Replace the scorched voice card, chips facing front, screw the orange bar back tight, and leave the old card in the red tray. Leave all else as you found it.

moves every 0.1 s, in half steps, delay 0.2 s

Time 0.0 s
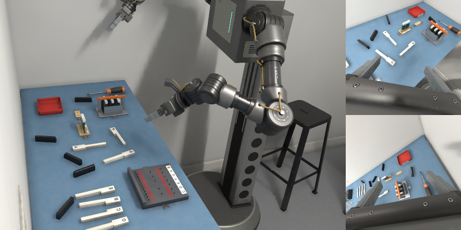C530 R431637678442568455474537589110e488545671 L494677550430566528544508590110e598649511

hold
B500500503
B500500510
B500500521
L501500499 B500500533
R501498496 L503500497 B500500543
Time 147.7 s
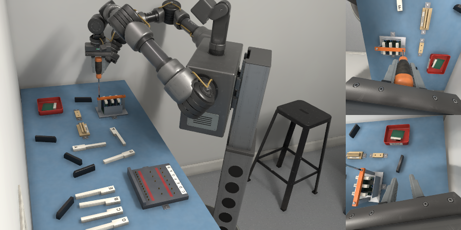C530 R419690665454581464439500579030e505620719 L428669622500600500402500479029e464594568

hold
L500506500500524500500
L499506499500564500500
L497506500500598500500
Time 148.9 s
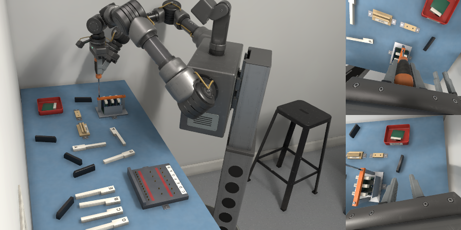C530 R419690665454581464439500579030e505620719 L428669623500600501464499593029e468589568

L501506501499616501500e501502501
L500506500500616500500e501502501
L500506500499616499500e500502503
L500506500500616500500e499502501
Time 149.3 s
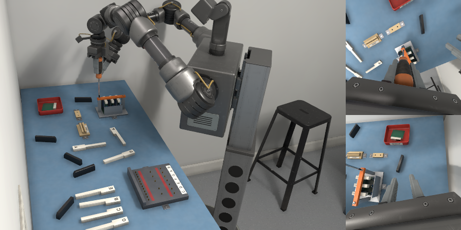C530 R419690665453581464439500579030e505620719 L428669623500600500540500592029e468590568

L503506500500616500500e499502501
L501506499500606500500
L500506500500588500500e499502504
L500506500499572499500
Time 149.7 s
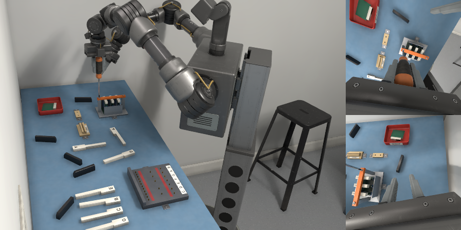C530 R419690665454581464439500579030e505620719 L428669623500600500592500539029e468589568

L500506500499566501500e497504503
L501506499499564501500
L501506499500566500500e497504500
L499506499500566500500
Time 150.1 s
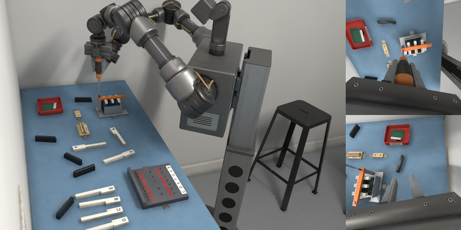C530 R419690665454581464439500579030e505620719 L428669623500600500600500492029e468589568

L499506499500566500500e497502500
L500506500499566501500
L500506500499568501500e499502501
L500506500499560501500
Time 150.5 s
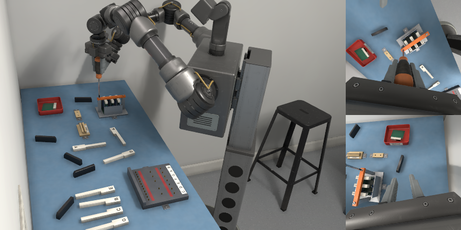C530 R419690665453581464439500579030e505620719 L428669623500600501588500452029e468589568

L499506499500544500500
L499506499500532500500
L500506500500526500500
L500506500499526501500e497506503
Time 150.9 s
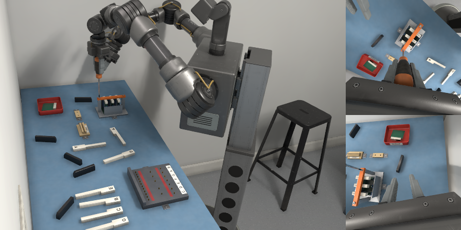C530 R419690665453581464439500579030e505620719 L429669623500600500568500427029e469589568

L500506500499528501500
L500506500500528500500
L500506500500526500500
L500506500500526500500
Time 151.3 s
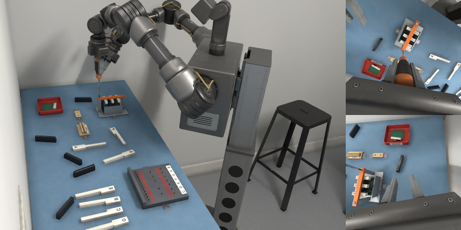C530 R419690665454581464439500579030e505620719 L429669623500600500557500418029e468589568

L500506500500528500500
L500506500500528500500
L500506500499528501500
L500506500499528501500
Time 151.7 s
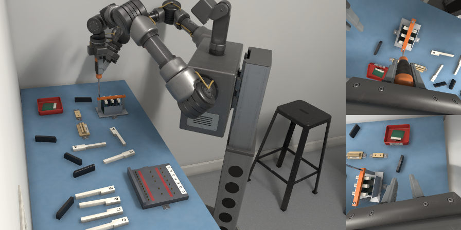C530 R419690665453581464439500579030e505620719 L429669623500600501545500411029e469588568

L500506500500528500500
L500506500500528500500
L500506500500528500500
L500506500499528501500
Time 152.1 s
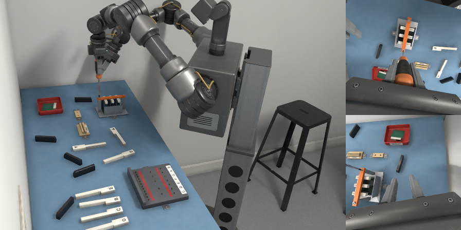C530 R419690665453581464439500579030e505620719 L429669623500600501533501405029e469587568

L500506500499528501500
L500506500499524499500
hold
hold
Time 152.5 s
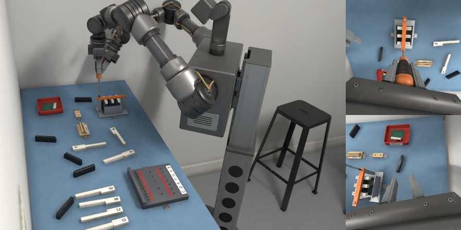C530 R419690665453581464439500579030e505620719 L429669623500600500519500402029e470587568

hold
L504486501499490501500
L508468503499468501500
L514466506500436500500
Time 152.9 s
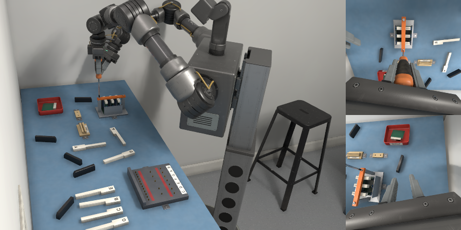C530 R419690665454581464439500579030e505620719 L428669623500600500518500402029e470587568

L518482507500410500500e493510501
L518494507500394500500
L518496507500390500500
L518496507500390500500
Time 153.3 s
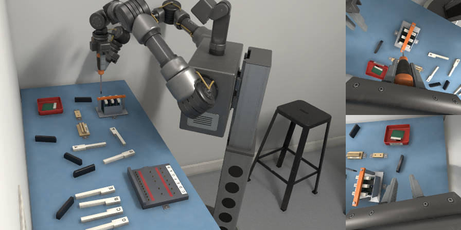C530 R419690665453581464439500579030e505620719 L431665624500600500560500420029e471586568

L521496507500390500500
L521496507500390500500
L521496507500390500500e500504503
L518498507500390500500e506496500
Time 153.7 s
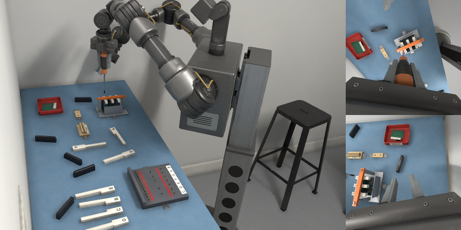C530 R419690665454581464439500579030e505620719 L435664625500600500599500483029e469589569

L518496507500390500500e508490500
L521496507500388500500e507492499
L521494507500390500500e506494500
L518496507500390500500e506496500
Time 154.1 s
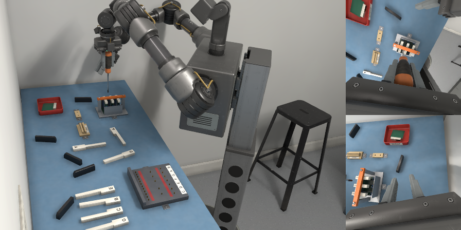C530 R419690665454581464439500579030e505620719 L439663627500600500583500555029e469590570

L518496507500390500500e504496501
L518496507500390500500e507494501
L520496508500388500500e507494501
L521496507500388500500e507494501
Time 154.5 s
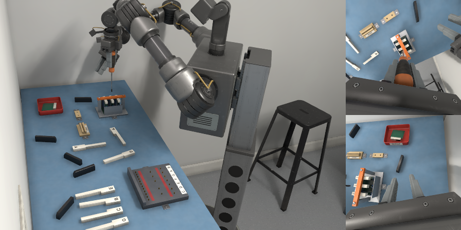C530 R419690665454581464439500579030e505620719 L442663628500600500524500597029e470588570

L521496507500390500500e507494501
L518496507500388500500e507496501
L518496507500388500500e508496503
L518496507500388500500e507496504
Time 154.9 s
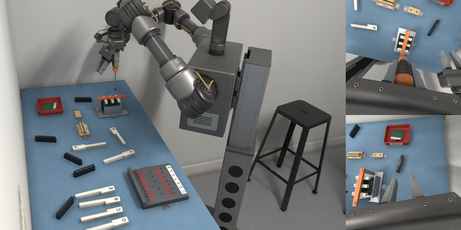C530 R419690665454581464439500579030e505620719 L446662630500600500451500587029e471587570

L521494507500390500500e507494504
L520494506500390500500e504498504
L520496506500390500500e503502506
L518498507500398500500e500506506
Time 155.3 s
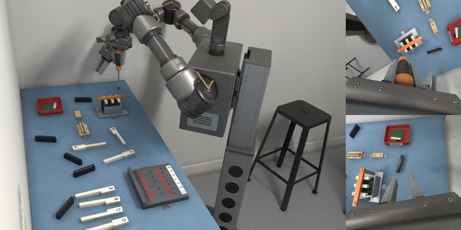C530 R419690665454581464439500579030e505620719 L450661631500600500404500529029e473586571

L516498507500406500500e500506506
L514496506500418500500e497508506
L513496504500430500500e496510504
L511498503500446500500e496510504
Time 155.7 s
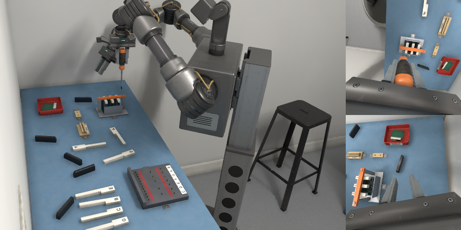C530 R419690665454581464439500579030e505620719 L453661633500600500407500463029e473587572

L507500501500460500500e497508503
L503498500500478500500
L500498500500490500500
L500498500
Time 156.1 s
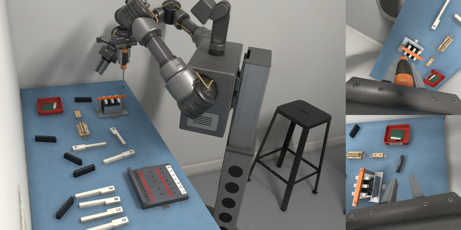C530 R419690665454581464439500579030e505620719 L455661633500600500425500434029e472589573

hold
hold
L500514500e494500494
L500528500e492504494
L499536499e490504493
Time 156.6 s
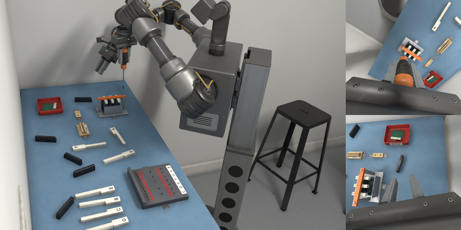C530 R419690665454581464439500579030e505620719 L455660633500600500427500432029e472589573

L499534499e493504493
L501528499e492504494
L501522499e493506496
hold
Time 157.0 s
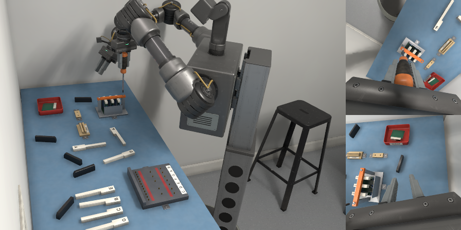C530 R419690665454581464439500579030e505620719 L455666633500600500427500432029e471590572

hold
hold
L499504499500546500500
L499506499500590500500
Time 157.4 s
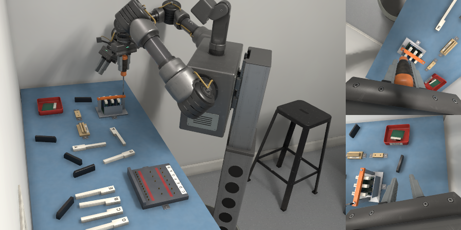C530 R419690665454581464439500579030e505620719 L455669634500600500427500432029e470590571

L499506499499618501500
L499506501499620501500e513490504
L499506501499622501500e507498504
L499506501499622501500e501504504
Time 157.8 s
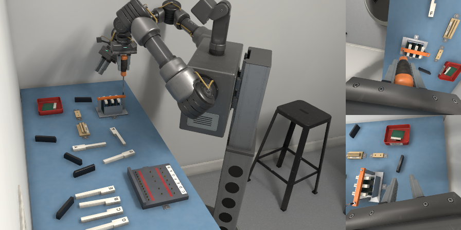C530 R419690665453581464439500579030e505620719 L455669633500600501404500473029e471588571

L497506500500622500500e497506503
L497506500500622500500e497504503
L499506501500622500500e497506503
L499506501499624501500e497508506
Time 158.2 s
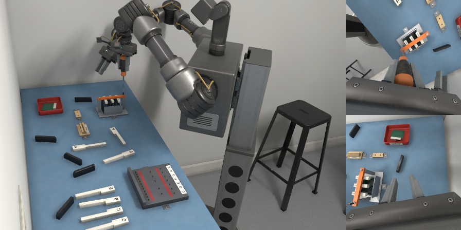C530 R419690665454581464439500579030e505620719 L455669634500600500415500552029e472588571

L499506501499622501500e499506504
L499506501500620500500e497506503
L500506500500622500500e499504501
L500504500500622500500e497504500
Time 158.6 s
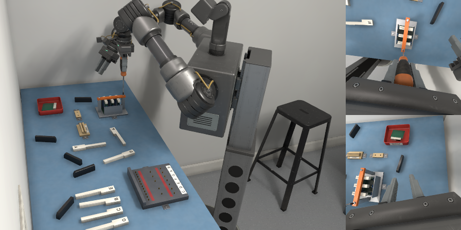C530 R419690665453581464439500579030e505620719 L455669634500600500480500598029e472588572

L501504501500622500500e497504500
L501504501500622500500e497504500
L501504501500622500500e500502500
L501504499500622500500e499500499
